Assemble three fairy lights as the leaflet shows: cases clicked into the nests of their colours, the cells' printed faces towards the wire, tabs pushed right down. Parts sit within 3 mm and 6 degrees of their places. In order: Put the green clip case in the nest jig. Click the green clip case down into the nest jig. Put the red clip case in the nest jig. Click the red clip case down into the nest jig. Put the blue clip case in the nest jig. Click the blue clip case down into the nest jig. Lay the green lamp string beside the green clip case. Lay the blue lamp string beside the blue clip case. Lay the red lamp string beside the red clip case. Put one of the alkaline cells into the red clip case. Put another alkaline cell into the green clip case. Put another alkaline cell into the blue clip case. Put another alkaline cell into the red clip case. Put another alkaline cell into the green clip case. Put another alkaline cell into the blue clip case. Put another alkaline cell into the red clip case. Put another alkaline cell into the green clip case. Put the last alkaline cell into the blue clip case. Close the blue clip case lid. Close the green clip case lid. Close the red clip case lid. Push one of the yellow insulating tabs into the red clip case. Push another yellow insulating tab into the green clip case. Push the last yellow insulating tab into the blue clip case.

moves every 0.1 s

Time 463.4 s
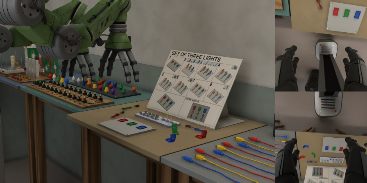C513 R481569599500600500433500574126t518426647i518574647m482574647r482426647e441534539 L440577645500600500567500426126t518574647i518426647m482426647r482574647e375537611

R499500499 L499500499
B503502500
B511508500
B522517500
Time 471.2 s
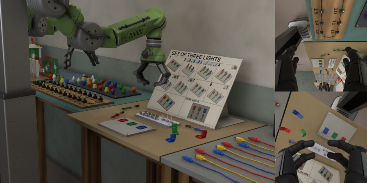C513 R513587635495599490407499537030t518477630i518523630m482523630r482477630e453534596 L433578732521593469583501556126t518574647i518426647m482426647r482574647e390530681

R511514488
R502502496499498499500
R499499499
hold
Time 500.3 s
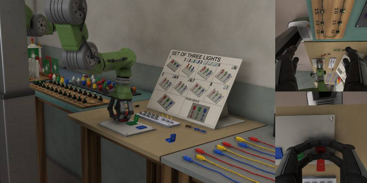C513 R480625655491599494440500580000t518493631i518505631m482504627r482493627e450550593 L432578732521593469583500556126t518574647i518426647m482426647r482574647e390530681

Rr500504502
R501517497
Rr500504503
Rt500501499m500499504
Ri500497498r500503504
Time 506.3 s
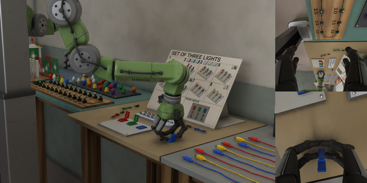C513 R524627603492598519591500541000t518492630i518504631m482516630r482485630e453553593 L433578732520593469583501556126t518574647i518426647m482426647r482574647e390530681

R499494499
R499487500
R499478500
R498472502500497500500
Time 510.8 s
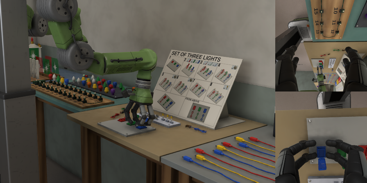C513 R498623630487599491440500580022t518481631i518519630m482519630r482481630e446549590 L433578732520593469583501556126t518574647i518426647m482426647r482574647e390530681

R500498499
R500499499501500499500
hold
hold
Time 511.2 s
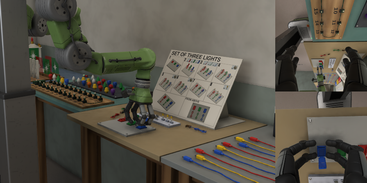C513 R498623630489599492440500580022t518481631i518519630m482519630r482481630e444549589 L433578732520593469583501556126t518574647i518426647m482426647r482574647e390530681

R499500499t500503500i500498500m500497500r500503500
Rt500505500i500496500m500495500r500505500
Rm500495500r500505500
Rt500504500i500496500m500495500r500505500
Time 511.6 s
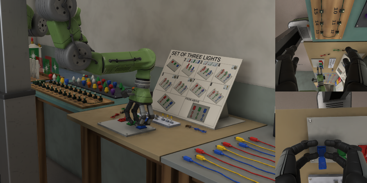C513 R498623630489599492440500580014t518486631i518515630m482514630r482486631e444549589 L433578732520593469583501556126t518574647i518426647m482426647r482574647e390530681

Rt500503500i500496500m500495500r500505500
Rt500503500i500496500m500495500r500505500
Rt500503500i500496500m500495500r500505500
Rt500504500i500496500m500495500r500505500
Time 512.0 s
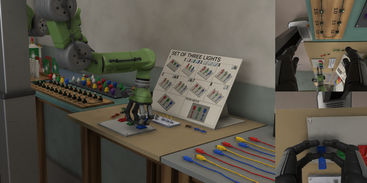C513 R498623630489599492440500580005t518490631i518511630m482509631r482492631e444549589 L433578732520593469583501556126t518574647i518426647m482426647r482574647e390530681

Rt500504500i500496501m500495500r500505500
Rt500504500i500496501m500496500
Rt500504500i500495500
R500503500t500501499i500497498m500496498r500504498
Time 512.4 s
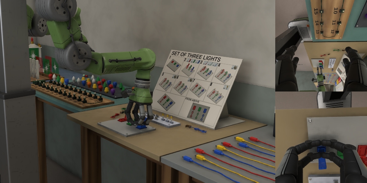C513 R498623630489599492440500580000t518494631i518507631m482506632r482494632e444549589 L433578732520593469583501556126t518574647i518426647m482426647r482574647e390530681

R500507500t500503497i500494496m500492495r500508495
R500509500t500502498i500496497m500494497r500506497
R499510499r500505498
R499513499i500497499
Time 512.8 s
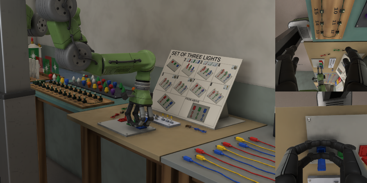C513 R498624630490599493440500580000t518494630i518506630m482505629r482494629e445550589 L432578732521593469583500556126t518574647i518426647m482426647r482574647e390530681

R499516498499500501500m500496499r500504499
R500517498t500501499m500497500r500504500
R500519498i500497498r500504501
Rm500497502r500503502
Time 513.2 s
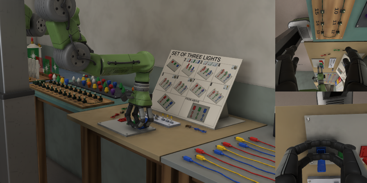C513 R498626630492599494440500580000t518493630i518506630m482506626r482494626e444550589 L432578732521593469583500556126t518574647i518426647m482426647r482574647e390530681

R500518498m500498503
Ri500498499m500498503
R500517498
R500516498r500503504
R500511498t500498500i500502500m500503505r500498505
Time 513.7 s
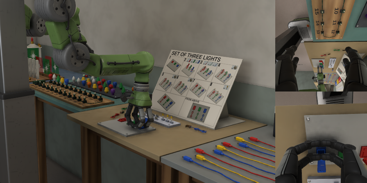C513 R498626630492600494440500580000t518493630i518506630m482506625r482494625e444550588 L432578732521593469583500556126t518574647i518426647m482426647r482574647e390530681

R500504498t500492500i500508500m500510505r500490505
R500493499t500488502i500512500m500516505r500485505
R500481500t500490500i500511500m500517505r500484505
R499472502t500495500m500516505r500485505
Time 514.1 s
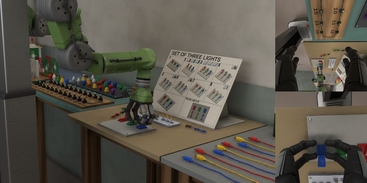C513 R499621631489599492440500580020t518482631i518518630m482520630r482480630e444550589 L433578733520593469583501556126t518574647i518426647m482426647r482574647e390530681

R497473504m500505501r500495501
R495481513m500499500r500501500
R494491523
R493497534
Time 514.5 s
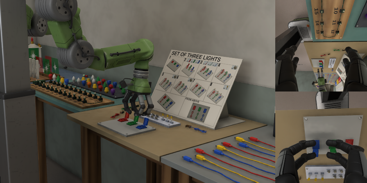C513 R497614637489599492440500580023t518481631i518520630m482521631r482479631e446548590 L433578732521593469583500556126t518574647i518426647m482426647r482574647e390530681

R492500541
R491500548m500499500r500501500
R489500552501500500500m500499500
R488499555i500499500m500498500r500501500
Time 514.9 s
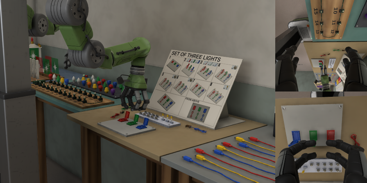C513 R493614658489599491440501580023t518481631i518520630m482520631r482480631e454549598 L433578732520593469583501556126t518574647i518426647m482426647r482574647e390530681

R487499556m500499500r500501500
R488499556
R488499556
R489500555
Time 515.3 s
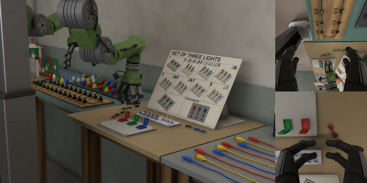C513 R487614684489599491440501580022t518481631i518519630m482519631r482481630e462547619 L433578732520593469583501556126t518574647i518426647m482426647r482574647e390530681

R489500555502500500500
R490499552
R490499547
R492499539
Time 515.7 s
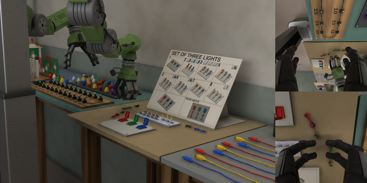C513 R484614702490599491440501580022t518481631i518519630m482519631r482481630e465542633 L433578733520593469583501556126t518574647i518426647m482426647r482574647e390530681

R494499531
R496499521
R497499513501500499500
hold
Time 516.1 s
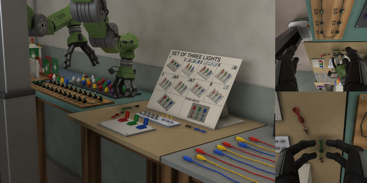C513 R482614711490599492440501580022t518481631i518519630m482519631r482481630e466537643 L433578733520593469583501556126t518574647i518426647m482426647r482574647e390530681

R500499501
hold
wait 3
R500500498
hold
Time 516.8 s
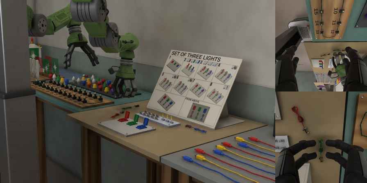C513 R482614711490599492440500580022t518481631i518519630m482519631r482481630e466537643 L433578733521593469583501556126t518574647i518426647m482426647r482574647e390530681

hold
hold
R500502499 L500502498
R500508499e501506501 L500508499e500509501
R500515498e501513501 L500515499e500516501
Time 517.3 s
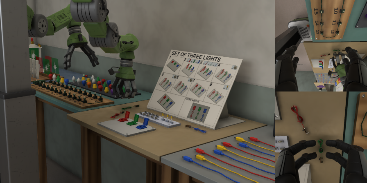C513 R482616711490599493440500580022t518481631i518519630m482519631r482481630e466537643 L433579732521593469583500556126t518574647i518426647m482426647r482574647e390531681

R500519498e501517500 L500518499e500519501
R500515499e500516500 L500514498e500516500
Re500510500 L500507498e500509500
hold
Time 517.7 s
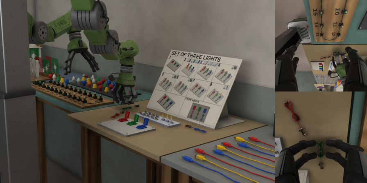C513 R482622711490599492440500580022t518481631i518519630m482519631r482481630e466544643 L433585733521593469583501556126t518574647i518426647m482426647r482574647e390537681

hold
hold
hold
R502506499498500504500
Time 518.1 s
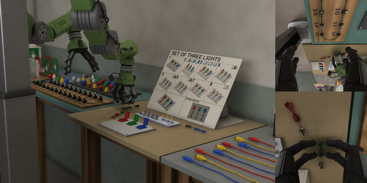C513 R482622711490599492440500580022t518481631i518519630m482519631r482481630e466544643 L433585732521593469583500556126t518574647i518426647m482426647r482574647e390537681

R503512498496499506500
R503513498496499506500
R501511499
R500506499
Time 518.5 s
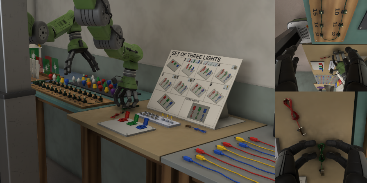C513 R483627710483598487439500579022t518481631i518519630m482519631r482481630e470539649 L433586733520593469583501556126t518574647i518426647m482426647r482574647e390537681

R499502498500500500500
hold
hold
Rt500502500i500498500m500497500r500503500
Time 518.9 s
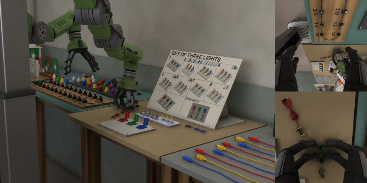C513 R483628710483598487439500579022t518481631i518519630m482519630r482481630e470538650 L433585732521593469583501556126t518574647i518426647m482426647r482574647e390537681

Rt500505500i500495500m500495500r500505500
Rm500495500
Rt500504500i500495500m500495500r500505500
Rt500503500i500495500m500495500r500505500
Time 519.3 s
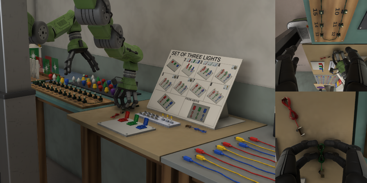C513 R483628710483598487439500579012t518486631i518514630m482514630r482486630e470539650 L433586732520593469583501556126t518574647i518426647m482426647r482574647e390537681

Rt500503500i500495500m500495500r500505500
Rt500503500i500495500m500495500r500505500
Rt500504500i500495500m500501500r500499500
Rt500504500i500495500m500501500r500499500
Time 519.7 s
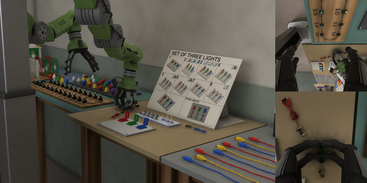C513 R483628710483598487439500579002t518490631i518508630m482511631r482489631e470539650 L433585732521593469583501556126t518574647i518426647m482426647r482574647e390537681

Rt500504500i500496500
Rt500504500
Rt500501499i500498499m500497499r500503499
Rt500501498i500497498
R500497498t500502498i500496498m500495499r500505499
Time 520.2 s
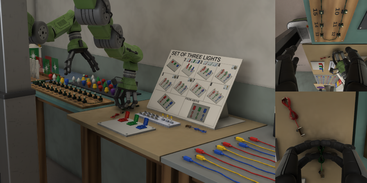C513 R483628710483598487439500579000t518492631i518506631m482511630r482489630e470539650 L433586732521593469583501556126t518574647i518426647m482426647r482574647e390537681

R500494498i500496498m500496499r500504499
hold
R500497499
hold
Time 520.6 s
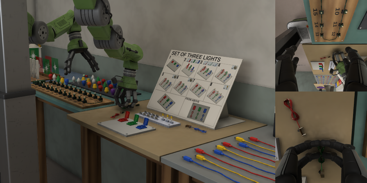C513 R483626710483598487439500579000t518493631i518505631m482510631r482490631e470539649 L433585732521593469583501556126t518574647i518426647m482426647r482574647e390537681

hold
R500497499 L500497499
R500490499e500491501 L500491499e500492501
R500483498e500483501 L500483498e500484501
R500479498t500501499i500497498e501478501 L500480498e500480501
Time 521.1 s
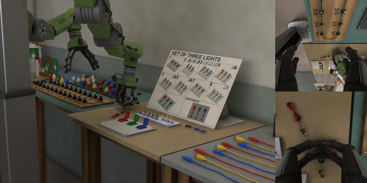C513 R483623710483598487439500579000t518493631i518505631m482510631r482490631e470536649 L433582733521593469583501556126t518574647i518426647m482426647r482574647e390534681

R499484498e501483501 L499484498e500485501
Re501491502 Le500493501
L500497499
R500499499
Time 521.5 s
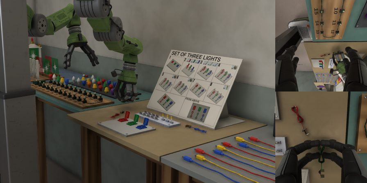C513 R483619710483598487439500579000t518492631i518505630m482510631r482490631e470532649 L433578732521593469583501556126t518574647i518426647m482426647r482574647e390530681

hold
hold
R500493497
R500487494i500498499
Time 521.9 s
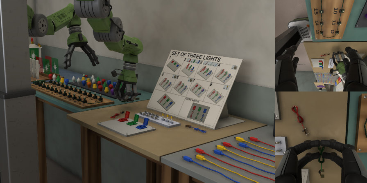C513 R483618710483598487439500579000t518492631i518505630m482510631r482490631e469532648 L433578732520593469583501556126t518574647i518426647m482426647r482574647e390530681

R499485486
R498488476
R497493465
R497497457
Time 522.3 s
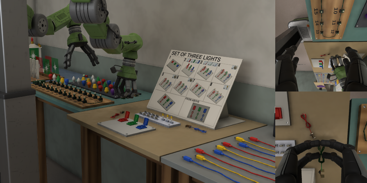C513 R482613702484598488439500579000t518492631i518505630m482510631r482490631e467539638 L433578732521593469583501556126t518574647i518426647m482426647r482574647e390530681

R496499448
R496500443
R496501440
R496501440
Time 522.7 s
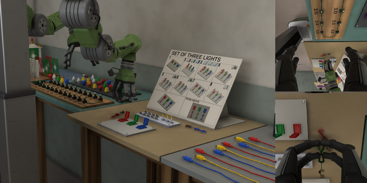C513 R481613680483598488439499579000t518492631i518505630m482510631r482490631e460547617 L433578732521593469583501556126t518574647i518426647m482426647r482574647e390530681

R496500439
R495500440499501500500
R496501440t500501499
R495501442
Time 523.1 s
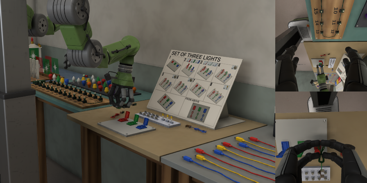C513 R479613656483598489440499580000t518492631i518505630m482510631r482490631e452549596 L433578732521593469583501556126t518574647i518426647m482426647r482574647e390530681

R496501447
R496501453
R497504463
R498509472
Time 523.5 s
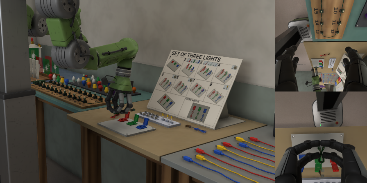C513 R477613637483598488440499580000t518492630i518505630m482510631r482490631e442547582 L433578732521593469583501556126t518574647i518426647m482426647r482574647e390530681

R499516484
R499522493
R500520499
R500515499
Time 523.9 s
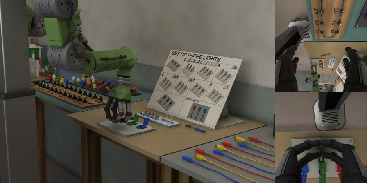C513 R477622633483598487440500580000t518492630i518505630m482510631r482490631e441549581 L433578732520593469583501556126t518574647i518426647m482426647r482574647e390530681

R500507499
hold
hold
hold
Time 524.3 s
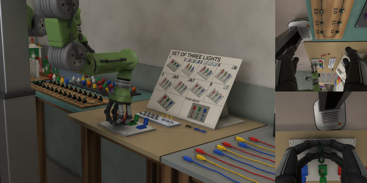C513 R477623633483598488440500580000t518492630i518505630m482510631r482490631e440549581 L433578732520593469583501556126t518574647i518426647m482426647r482574647e390530681

hold
R499502500500500499500
R499504501501500498500
R499504500
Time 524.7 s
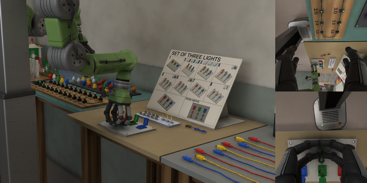C513 R477624633485598488440500580000t518492630i518505630m482510631r482490631e440549580 L433578732520593469583501556126t518574647i518426647m482426647r482574647e390530681

R500502500
R500502500
R499502500
R499501499
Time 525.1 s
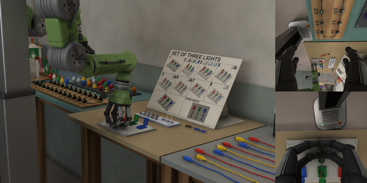C513 R477625633485598488440500580000t518492630i518505630m482510631r482490631e440549580 L433578732520593469583501556126t518574647i518426647m482426647r482574647e390530681

Re502494502
hold
hold
hold
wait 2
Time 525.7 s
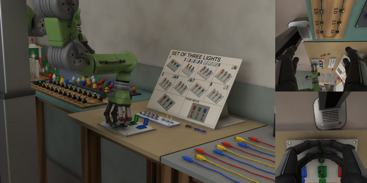C513 R477625633485598488440500580000t518492630i518505630m482510631r482490631e440548580 L433578732520593469583501556126t518574647i518426647m482426647r482574647e390530681

hold
Rt500502499
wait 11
Rt500501499
R500500500499500500500
R500499500
R500499500499500501500
